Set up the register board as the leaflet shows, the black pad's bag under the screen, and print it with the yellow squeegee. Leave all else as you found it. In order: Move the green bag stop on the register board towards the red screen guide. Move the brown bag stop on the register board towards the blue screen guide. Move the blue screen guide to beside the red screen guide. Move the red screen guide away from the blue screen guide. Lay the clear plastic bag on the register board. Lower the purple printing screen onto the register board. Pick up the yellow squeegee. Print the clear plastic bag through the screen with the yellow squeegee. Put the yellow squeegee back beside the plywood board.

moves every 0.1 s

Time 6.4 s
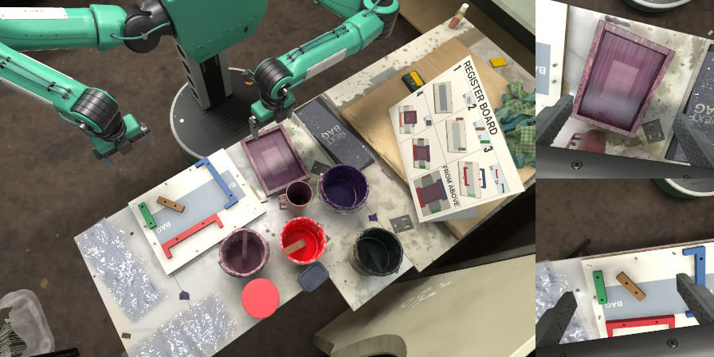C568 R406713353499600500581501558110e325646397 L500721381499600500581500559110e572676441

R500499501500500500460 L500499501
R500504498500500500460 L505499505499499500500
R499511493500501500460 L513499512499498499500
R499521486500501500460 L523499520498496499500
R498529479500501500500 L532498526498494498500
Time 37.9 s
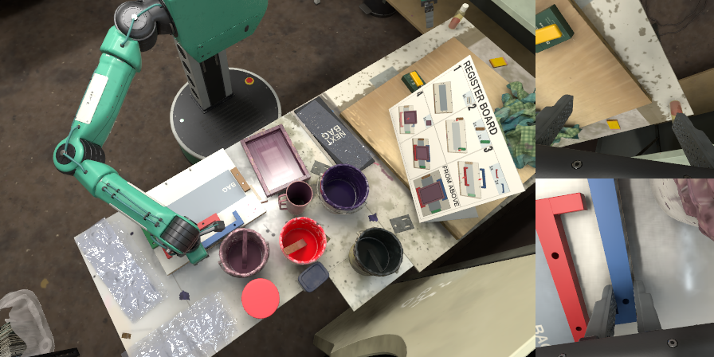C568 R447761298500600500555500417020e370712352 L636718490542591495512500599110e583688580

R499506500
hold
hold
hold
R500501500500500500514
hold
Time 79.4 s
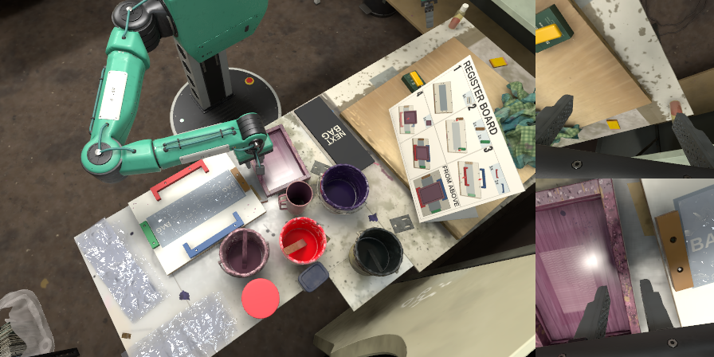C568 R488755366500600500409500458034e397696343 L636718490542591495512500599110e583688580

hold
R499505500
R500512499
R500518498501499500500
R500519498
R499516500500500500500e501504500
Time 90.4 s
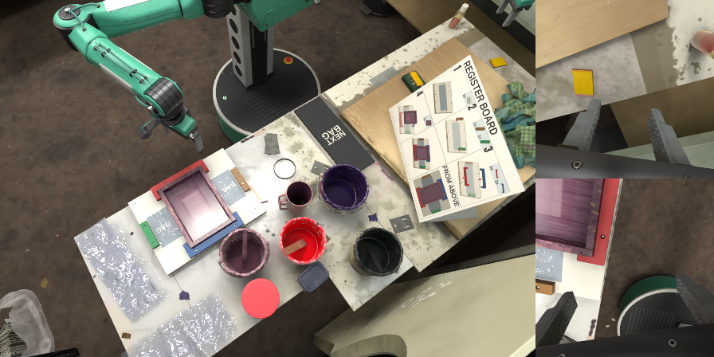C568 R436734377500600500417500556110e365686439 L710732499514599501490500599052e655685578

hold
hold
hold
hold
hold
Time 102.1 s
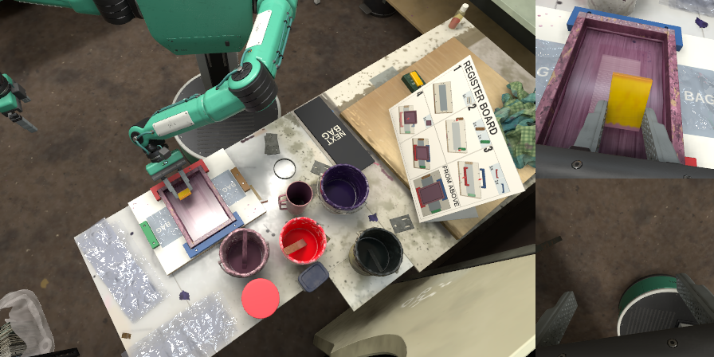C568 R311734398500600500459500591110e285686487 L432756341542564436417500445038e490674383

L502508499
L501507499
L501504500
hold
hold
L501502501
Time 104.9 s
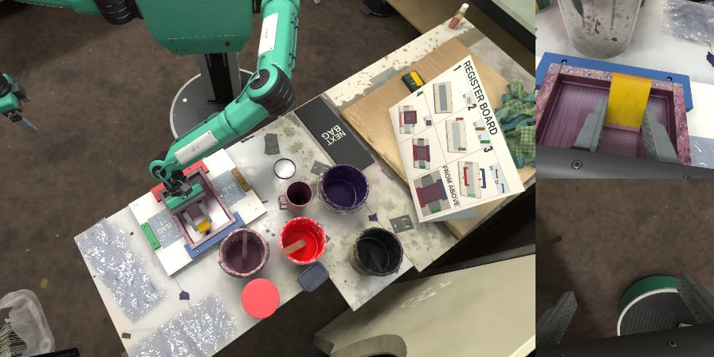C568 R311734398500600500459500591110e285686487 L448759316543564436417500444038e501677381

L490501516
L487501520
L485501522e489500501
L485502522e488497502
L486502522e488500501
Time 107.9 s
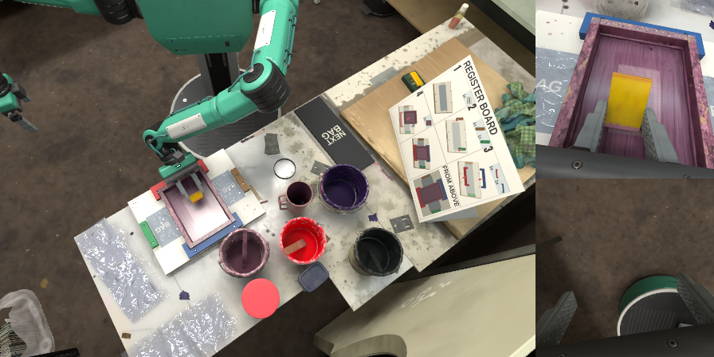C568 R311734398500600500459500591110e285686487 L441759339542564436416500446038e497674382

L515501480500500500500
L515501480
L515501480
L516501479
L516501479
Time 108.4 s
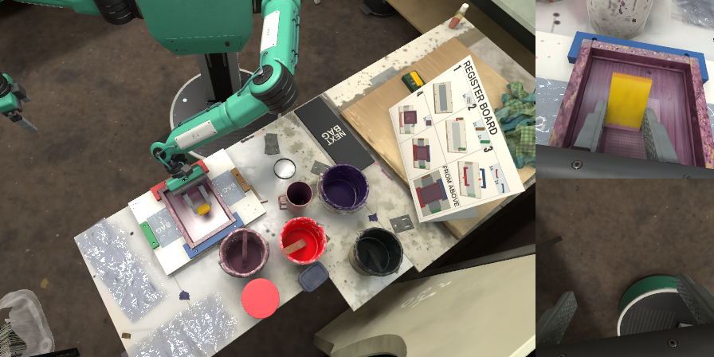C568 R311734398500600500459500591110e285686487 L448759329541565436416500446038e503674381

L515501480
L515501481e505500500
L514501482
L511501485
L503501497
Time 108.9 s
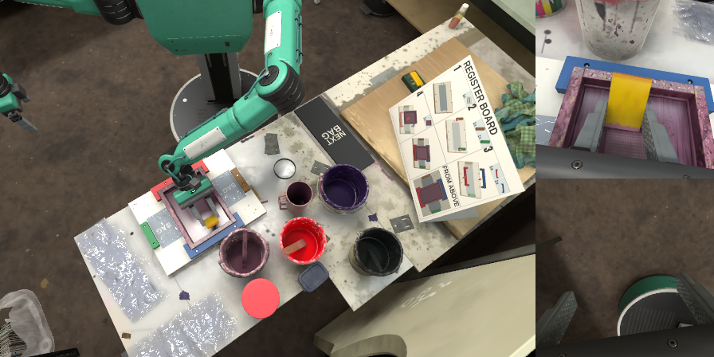C568 R311734398500600500459500591110e285686487 L454759319541565436416500446038e507674381

L495501510
L489501519
L486501522
L485501524
L484501524
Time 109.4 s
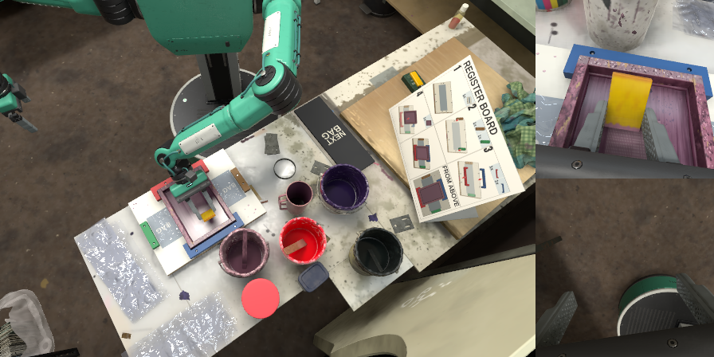C568 R311734398500600500459500591110e285686487 L450759326542563435416500445038e504674381

L484501524
L485501524
L485501524e487500501
L485501523e486501501
L485501523e486502501
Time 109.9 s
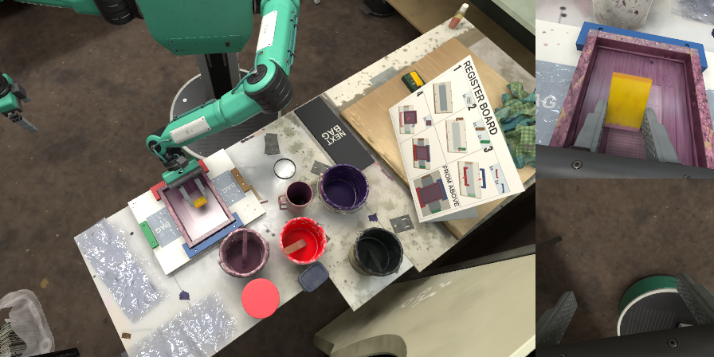C568 R311734398500600500459500591110e285686487 L443759337542563435416500445038e499674381

L486501523e487503501
L487501522e489503501
L488501519e489503501
L492501513
hold
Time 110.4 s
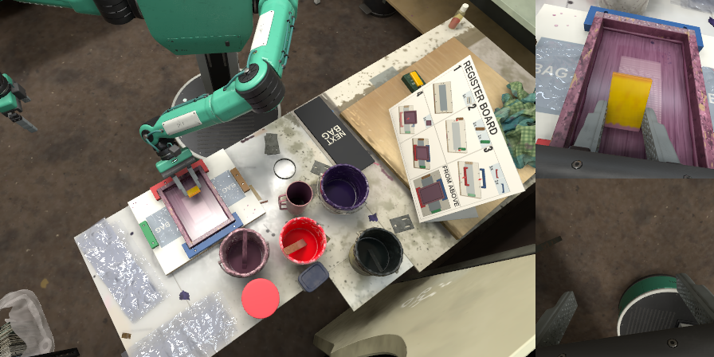C568 R311734398500600500459500591110e285686487 L438759345542563435416500445038e494674382

hold
hold
L498491503
L500481504501500501500
L507470505502496502500
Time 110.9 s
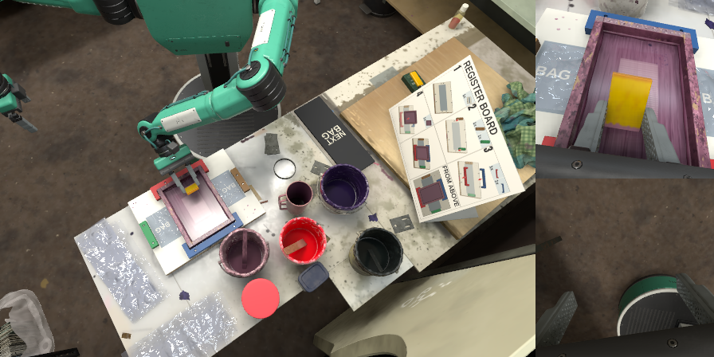C568 R311734398500600500459500591110e285686487 L437754346542565436416500445038e495672382

L516468508503491503500
L528478513506484505500
L538491517508478507500e531497499
L542498520508475508500
L541499521508475509500
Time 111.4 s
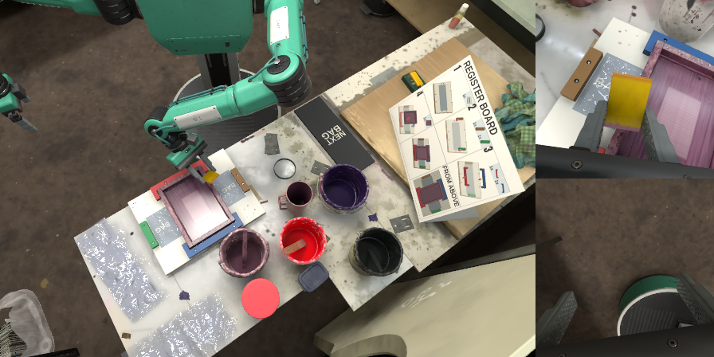C568 R311734398500600500459500591110e285686487 L454746353551576460439499420038e510667382

L541499521507475510500
L541499520506475511500
L540499520505474511500
L539499520504475511500e551505511
L539499520503475512500e553505515
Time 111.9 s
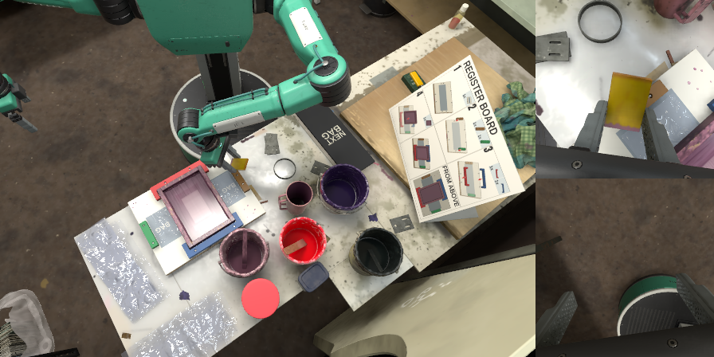C568 R311734398500600500459500591110e285686487 L475746363545589490480500402038e535671385

L539498519502475512500e555506519
L538499518501475512500e553508522
L537498517500475512500e552507526
L537498517498475512500
L537498517497475512500
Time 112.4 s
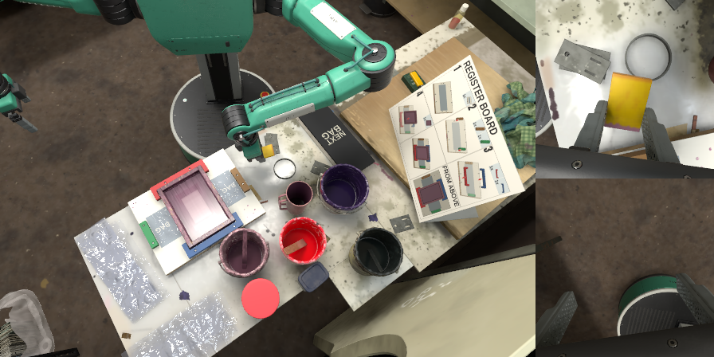C568 R311734398500600500459500591110e285686487 L494745371524597506526500403038e564674398

L538498516496476511500
L537497515495476511500
L536497515495476511500
L534498514494477509500e540505548
L528498510495482507500
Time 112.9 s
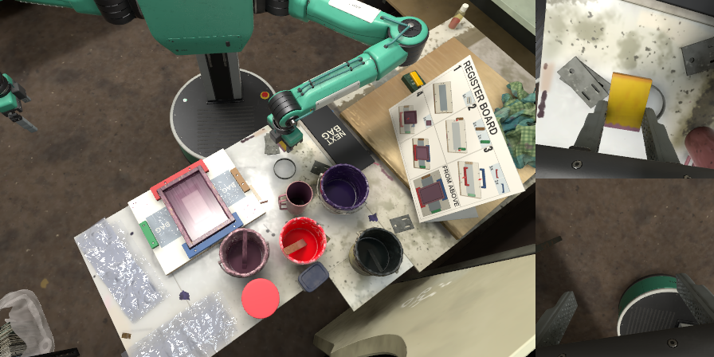C568 R312734398500600500459500591110e285686487 L513744379503600502564500423038e590678422

L520498507496488505500
L511499504498494502500
hold
hold
L500499500500500500500
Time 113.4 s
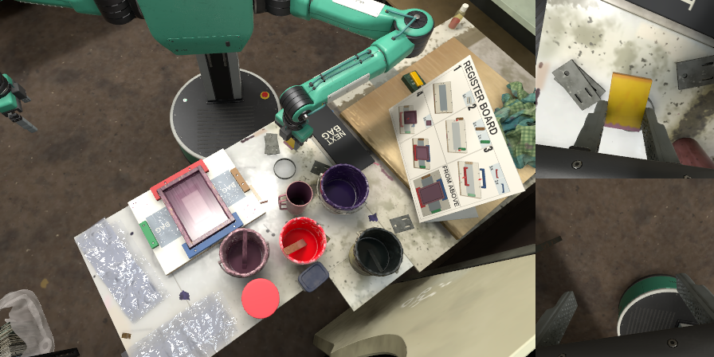C568 R311734398500600500459500591110e285686487 L517744379500600500570500428038e595679430

L500499501
hold
B499503503
B497510512
B494522526
B491533541
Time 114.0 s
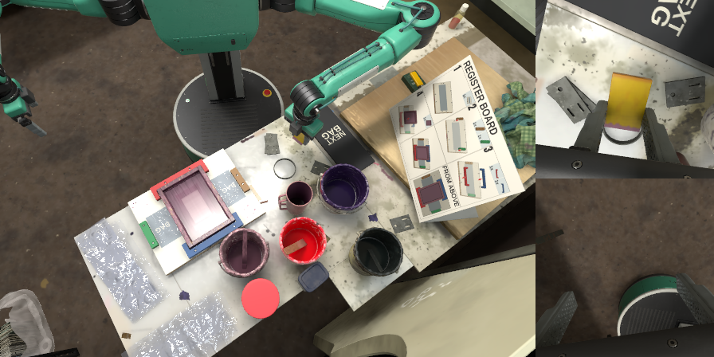C568 R322735393501600500454500589110e290686483 L528744385501600500573500432038e601679437

B488543554
B485551563
B483557570
B481560575
B481560576
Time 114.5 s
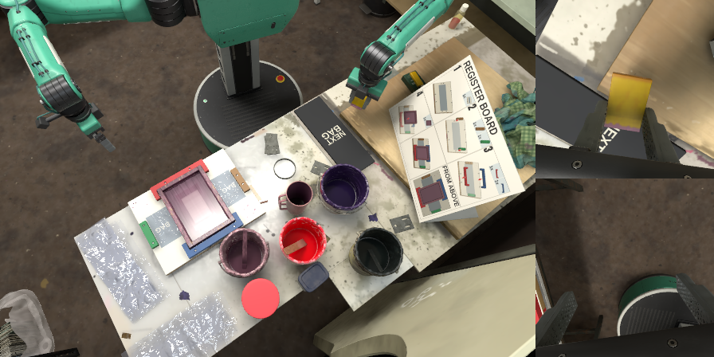C568 R377734378500600500434500575110e322686459 L579744421500600500588500452038e635679486

B481559575
B483555569
B485549562
B489541551
B492531539
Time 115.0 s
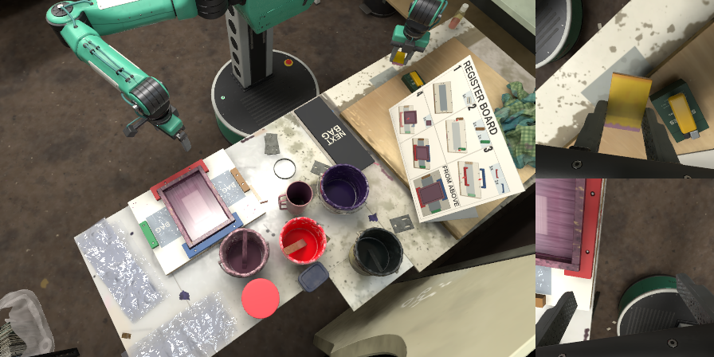C568 R429734378500600500419500559110e359686442 L616744464500600500596500473038e658679543

B495519524
B498508510
hold
hold
hold
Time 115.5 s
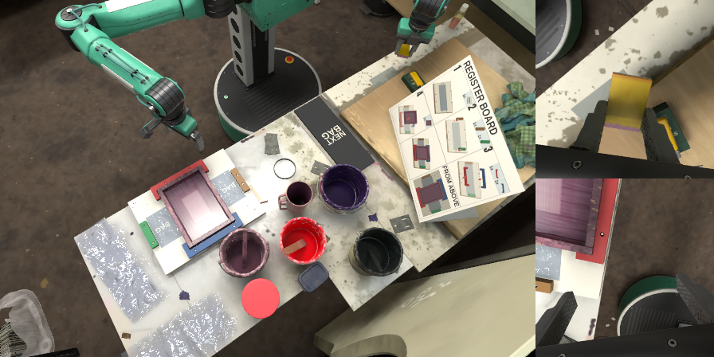C568 R435734378500600500417500556110e366686440 L620744470500600500597500475038e660679553

hold
L510500503500495500500
L521500503500488500500
L535500504500481500500
L544500506500476500500
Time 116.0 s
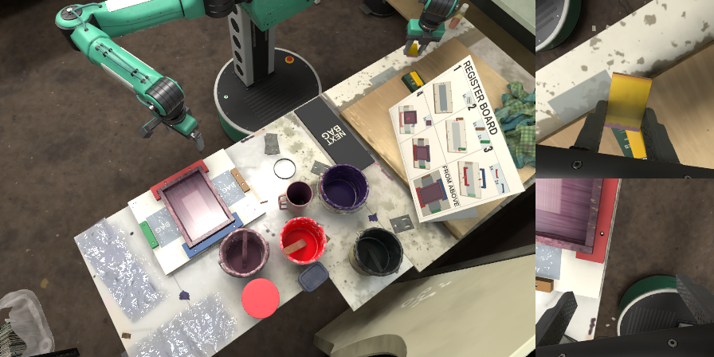C568 R435734378500600500417500556110e366686440 L630744470500600501600500495038e660680558

L551501507500472500500
L555501507499470499500e498501518
L556501507499470499500e498500514
L556500506500470499500e499502509
L556501507500470500500e499501506
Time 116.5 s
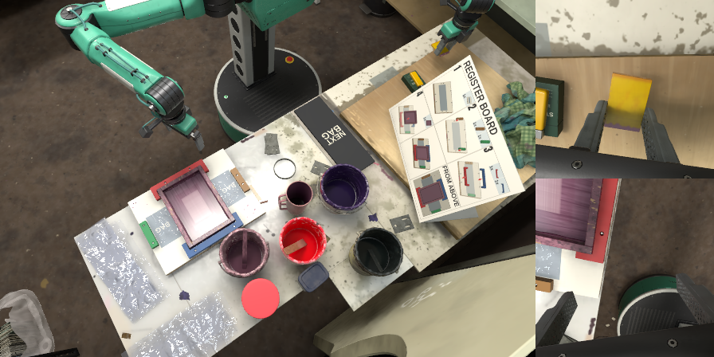C568 R435734378500600500417500556110e366686440 L659745473499600500588500547038e659682566

L556501507500470499500
L556500507500470499500
L555500506500470499500
L555501506500470499500
L555501506500469499500
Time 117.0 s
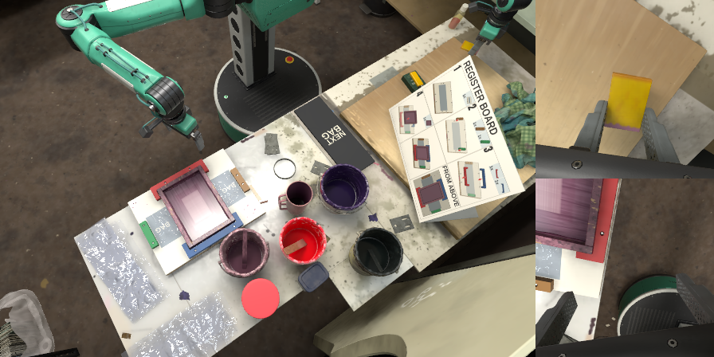C568 R436734378500600500417500556110e366687440 L689746476499600500550500587038e659682565

L555501506500469499500e502498483
L556501506500470499500
L556500506500470499500
L554503506500470499500
L551511505500473498500
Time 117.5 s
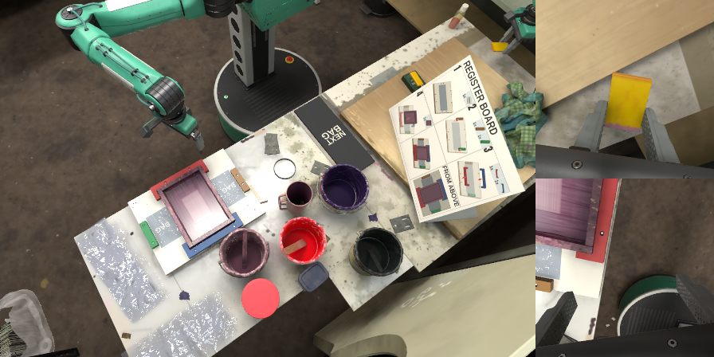C568 R436734378500600500417500556110e366686440 L718747479499600500497500600038e660683554

L544523504500477498500
L527533502500485499500
L511537501500493499500e499517482
L502533500e499513490
L499525500
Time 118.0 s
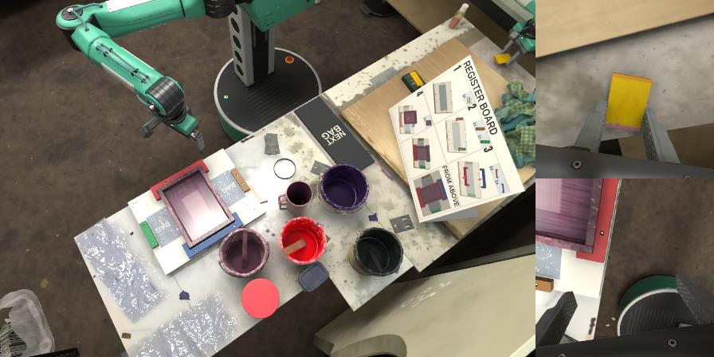C568 R436734378500600500417500556110e366687440 L728764480500600500478500598038e660691542

L498518500
L499513501
hold
hold
L500502500
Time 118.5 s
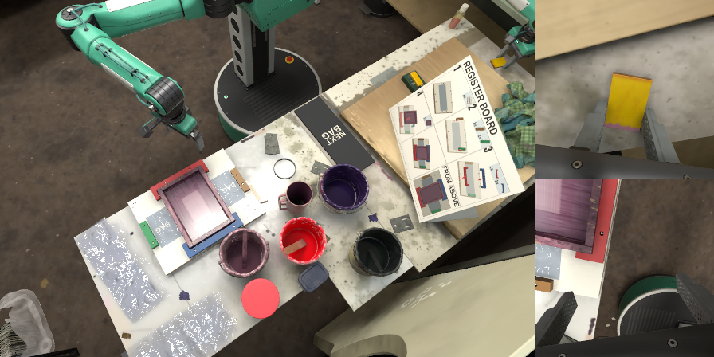C568 R435734378500600500417500556110e366687440 L728768480500600500478500598038e660694541

hold
hold
L500502501500500499516
hold
hold
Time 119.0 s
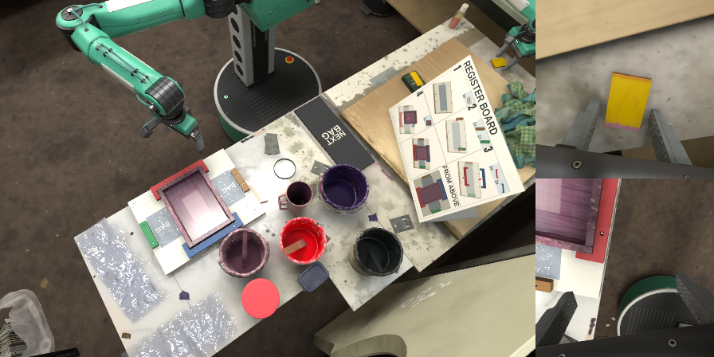C568 R435734378500600500417500556110e366687440 L728768480500600499478501598054e660694541

L499502500
L499501500
L499493500
L499483500
L495469502
L489460503500501499540
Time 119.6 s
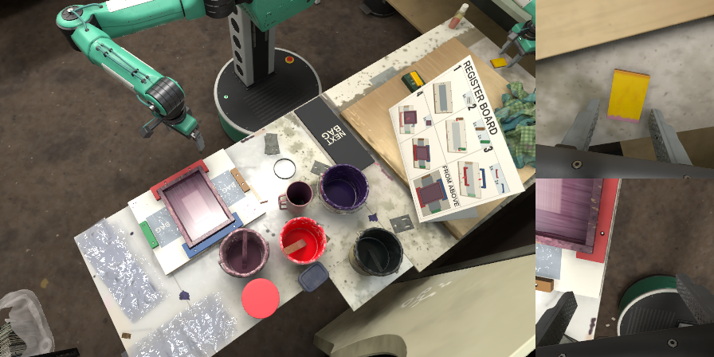C568 R436734378500600500417500556110e366687440 L727762480500600500478500598054e660691544

L479458504501502497540e501476527
L470461505501503495540
L463465506501503494531
L460469507501503493500
L462473506502503494500
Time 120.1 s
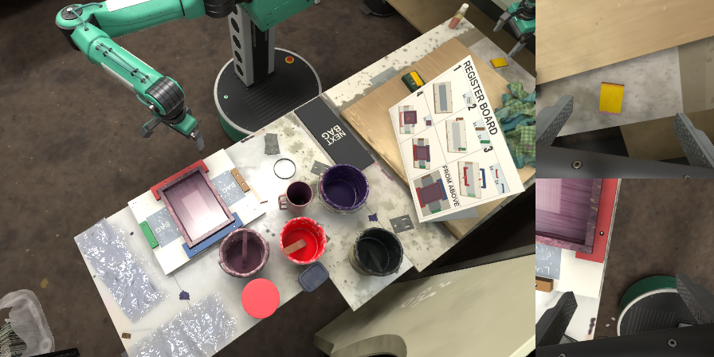C568 R435734378500600500417500556110e366686440 L712742482510599501483501599110e660681563

L466477505502503495500
L474482503501502496500
L482487503500501497500
L491493502
hold
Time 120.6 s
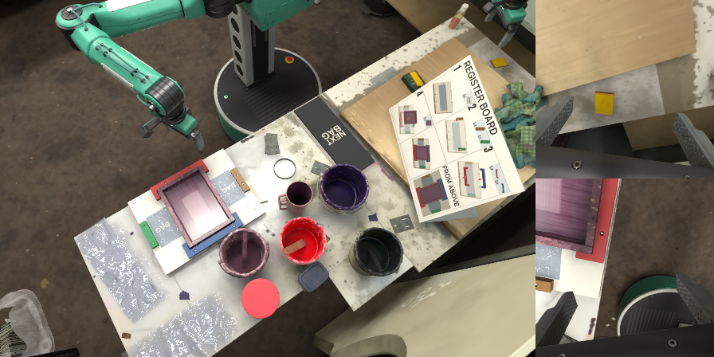C568 R435734378500600500417500556110e366686440 L700734484518598502486501599110e658679571

hold
hold
hold
hold
hold
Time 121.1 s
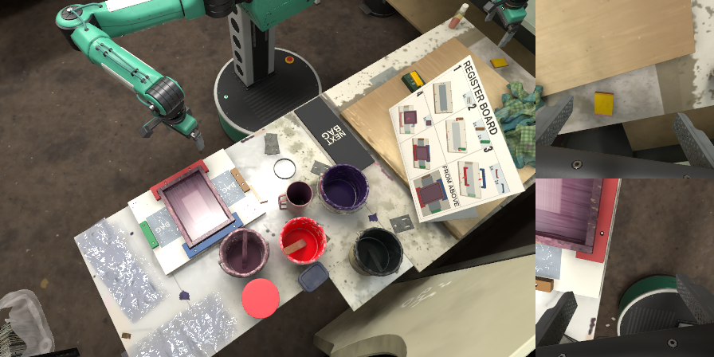C568 R436734378500600500417500556110e366686440 L700734484517598502486500599110e658679571

hold
hold
hold
hold
hold
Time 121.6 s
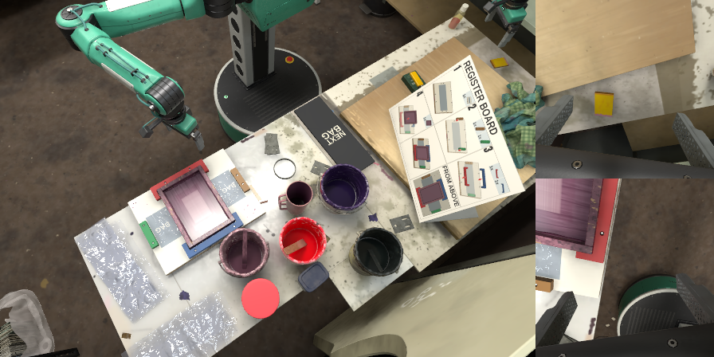C568 R436734378500600500417500556110e366686440 L700734484517598502486500599110e658679571

done
